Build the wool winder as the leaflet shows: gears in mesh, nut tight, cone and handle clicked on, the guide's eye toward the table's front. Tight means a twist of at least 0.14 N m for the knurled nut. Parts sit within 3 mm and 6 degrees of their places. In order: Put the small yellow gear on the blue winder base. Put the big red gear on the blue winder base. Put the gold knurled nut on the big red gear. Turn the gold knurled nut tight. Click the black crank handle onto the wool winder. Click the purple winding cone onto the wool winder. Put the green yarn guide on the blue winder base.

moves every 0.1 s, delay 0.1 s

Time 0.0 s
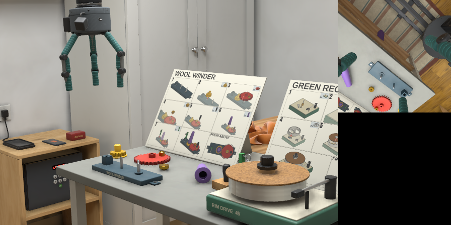C511 R453549601503600495419500441128e401444611

hold
B500497500
B500489500
B500479500
B500468500
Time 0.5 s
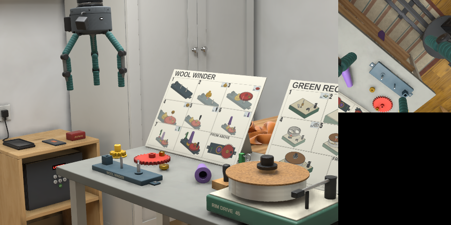C511 R454549600504600494419500441128e402444610

B500458500
B500450500
B500443500
B500438500
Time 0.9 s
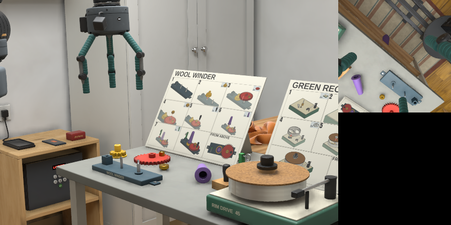C511 R467549585503600494419500441128e413444597

B499434501
B499432501
B500432500
B500434500
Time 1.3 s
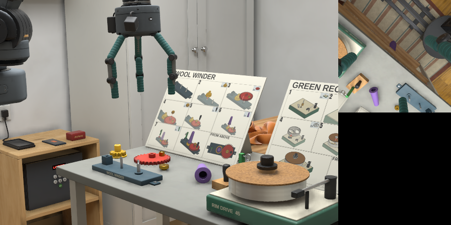C511 R487549564503600495419500441128e432444577

B500438500
B500443500
B500449500
B500457500
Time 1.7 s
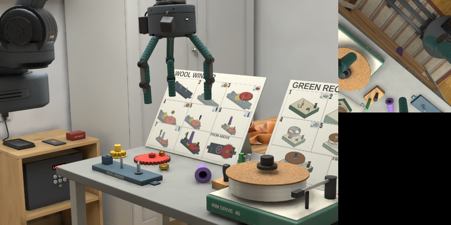C511 R505549545503600495419500441128e451444556

B499467500
B499477500
B500487500
hold
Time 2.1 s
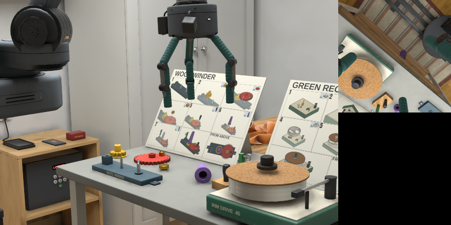C511 R513550534503600495419500441128e461444545

hold
hold
hold
hold
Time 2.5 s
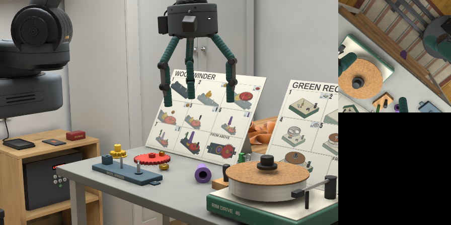C511 R513549535503600495419500441128e461444544

hold
hold
hold
R500501500
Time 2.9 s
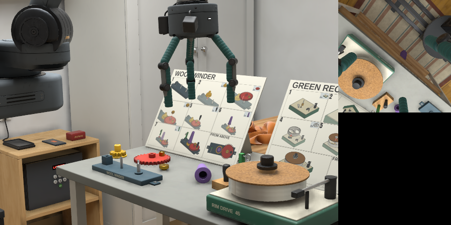C511 R514549535503600495419500441128e462444544

R500506500e500506500
R500514500e500514500
R500521500e500520500
R500526500e502522500
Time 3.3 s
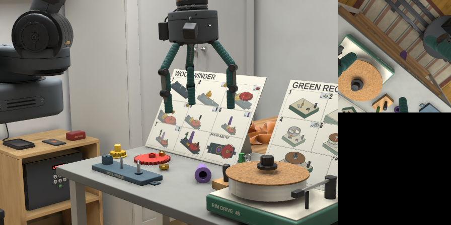C511 R514554535503600495419499441128e462447544

R500525500e502522500
R500523500e501521500
R500520500e500521500
R500519500e499521500
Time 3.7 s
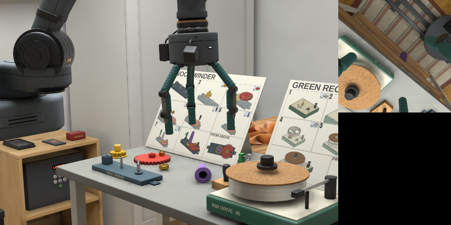C511 R513565535503600495419499441128e463459544

R501520500e499521500
R500521500e500521500
R500521500e500521500
R500519500e499521500
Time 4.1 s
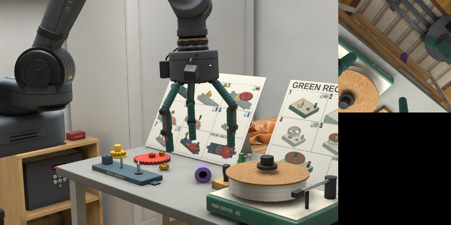C511 R514573535503600495419499441128e462465544

R500514500e496520500
R500507500
hold
hold
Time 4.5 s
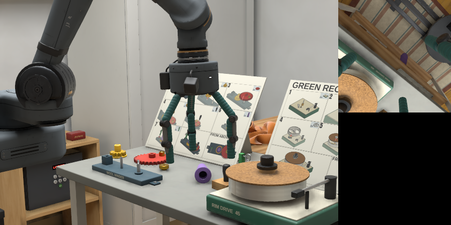C511 R514578535504600495419500441128e461473544

hold
hold
R496502511500501500460
R492503523500501500460
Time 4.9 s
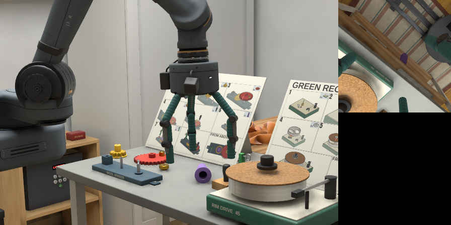C511 R513578536503600495419500441128e461473545

R488505537500502500460
R485506546501503500460
R484507550501503501460
R483507551501502501460
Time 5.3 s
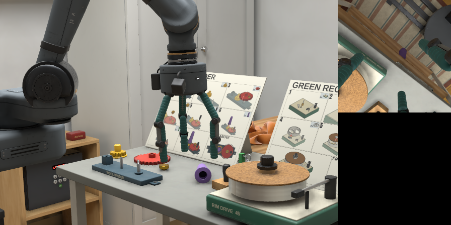C511 R508581552503600495417500444104e459471550

R483507551501502500460
R483507550501503500460
R483507550501503501461
R484507551501503501500
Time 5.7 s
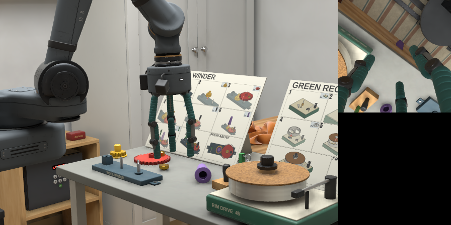C511 R499584576503600495415500448063e458469563

R484507551501503501500
R483507551502503501500
R483507550502503501500
R483507550501503501500
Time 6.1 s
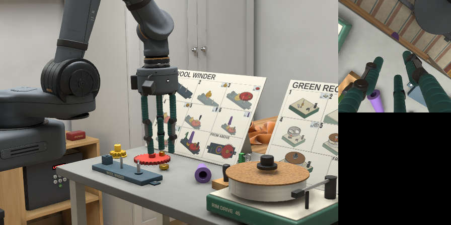C511 R493587595502600496413500451042e459470572

R484507551501503500500
R484507552501503500500
R483507551502503501500
R483507551502503501500
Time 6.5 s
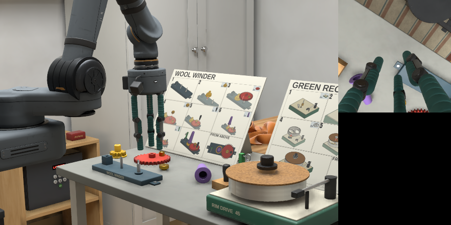C511 R485590617502600496411500455042e460471587

R484507550e501510534
R483507551501502500500
R483506550501503500500
R484506551502503500500
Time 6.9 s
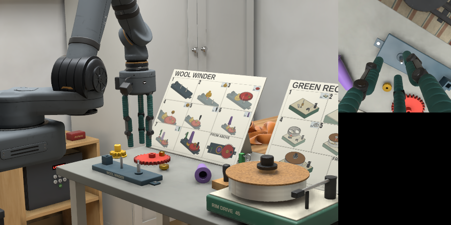C511 R476593642502600497409500459042e460476608

R484507550502503501500
R484507550502503501500
R484507551502503500500
R483507551501503500500
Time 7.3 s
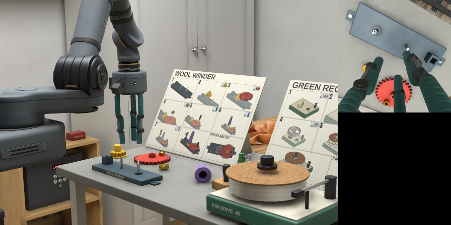C511 R469596664501600498407500464042e457481624

R483507551501503500500
R484507551502503500500
R484507551502502500500
R484506550501502500500
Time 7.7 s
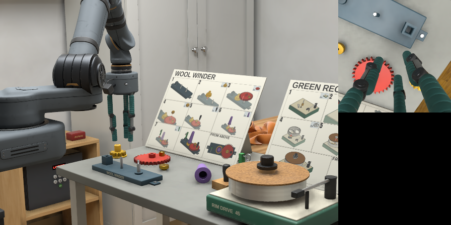C511 R462599683500600499405500468042e454486637

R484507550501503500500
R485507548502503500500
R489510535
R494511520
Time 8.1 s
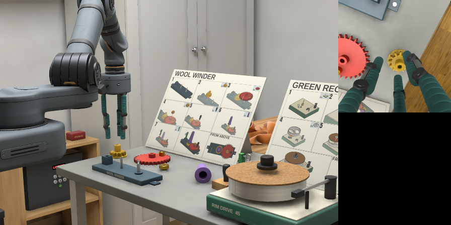C511 R455602703499600499404499471042e449495653

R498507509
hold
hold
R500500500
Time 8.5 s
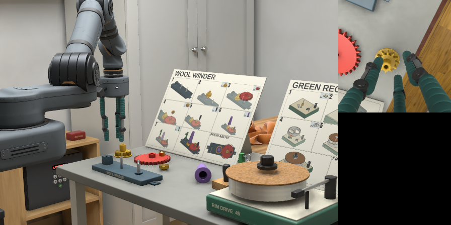C511 R454604707500600500404500471042e448499658

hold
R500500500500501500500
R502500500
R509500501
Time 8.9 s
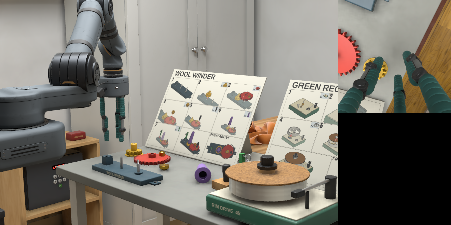C511 R454604707500600500404500472042e448499658

R517500503
R527499506
R531500507
R526500506
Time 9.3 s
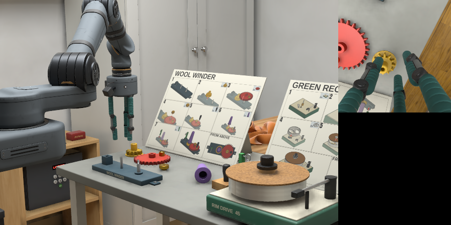C511 R463604709500600500404500472042e451500659

R517500504
R509499502
hold
hold
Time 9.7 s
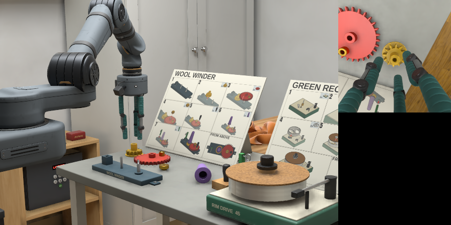C511 R469604710500600500404500472042e456503660

R500501500
R499507500
R499513500
R499517500
R500517500
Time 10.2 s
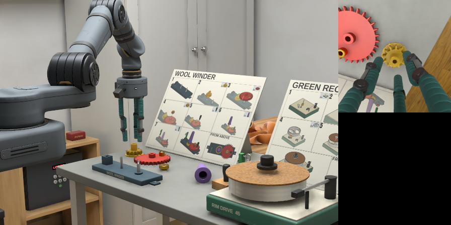C511 R469608710500600500404500472042e456506661

R500514500
R500510500
R500505500
hold
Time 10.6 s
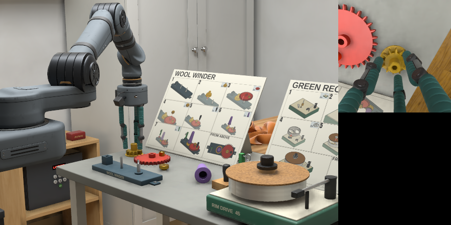C511 R469613710500600500404500472042e456508662

hold
R500500500501500499474
R500500500
R500500500500500500500
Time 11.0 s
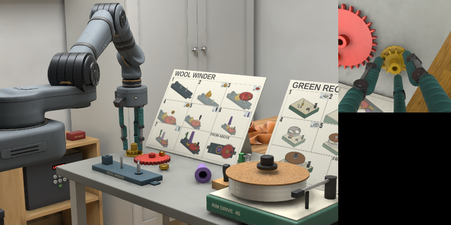C511 R469613710501600501404501472042e456508662

R500500500
hold
hold
hold
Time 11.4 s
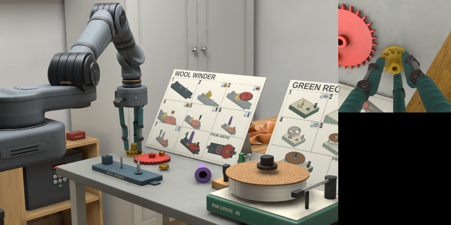C511 R469613710500600501404500472032e456508662

hold
hold
hold
hold
hold
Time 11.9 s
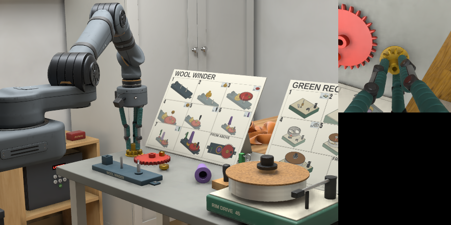C511 R469613710500600501404500472021e456508662

R500490498
R499481493
R497479477
R495483461
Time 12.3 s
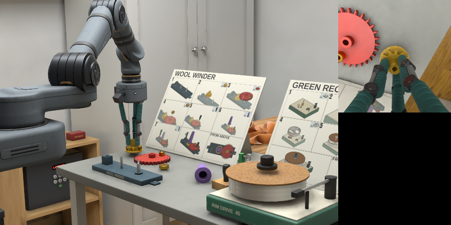C511 R469608708500600501404501472021e456504660

R495485453
R494486451499499501500
R494487452
R494487452e500480462
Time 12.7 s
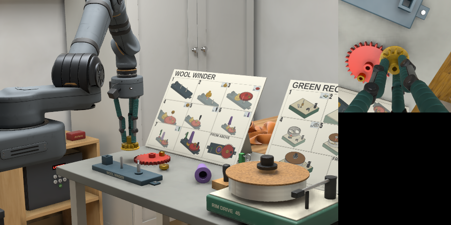C511 R467602688501600502404501471021e456491645

R494486451
R494486451
R494487453
R494491456
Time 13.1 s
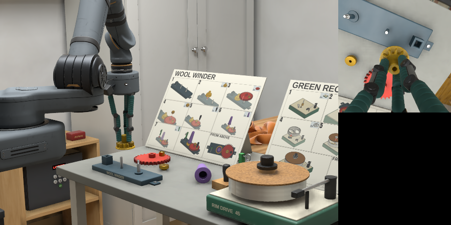C511 R465596667501600502404501471021e455482627

R495502470
R498511485
R500511496
hold
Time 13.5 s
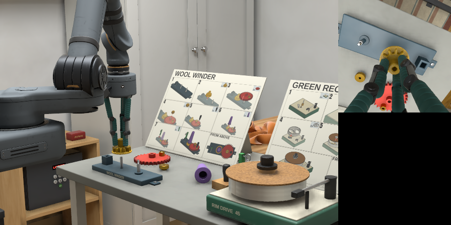C511 R463597656500600501404500471021e455478618

hold
hold
R499501501
R498503501
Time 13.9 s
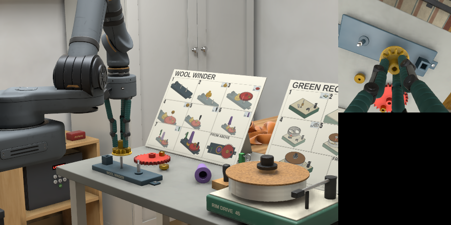C511 R463598656500600501404500471021e455479619

R498504500
R499505500
R500506500
R500506500
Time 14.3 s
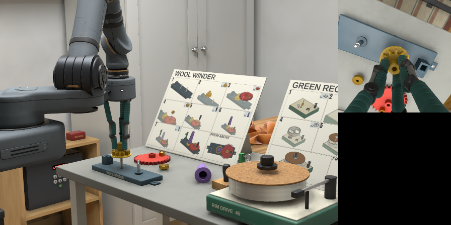C511 R463600657500600501404500471021e455480621

R500505500
R500505500
hold
hold
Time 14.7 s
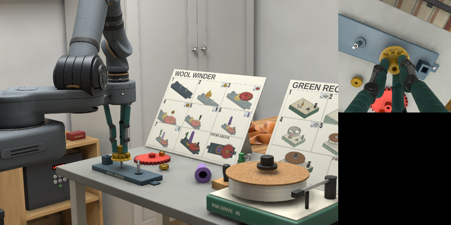C511 R463602657500600501404500471021e455481622

R500500500
hold
R500501500
R500506500
R500511500
R500514500
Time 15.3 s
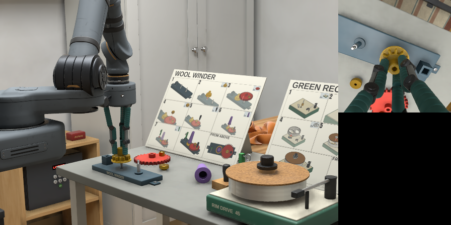C511 R463604657500600501404500471021e455481623

R500514500
R500510500
R500505500
R500502500
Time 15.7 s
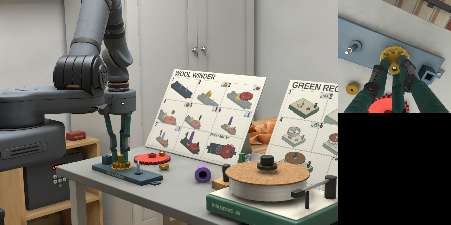C511 R463609657500600500404500471021e456484627

hold
hold
R500500500500500500517
R500499500
hold
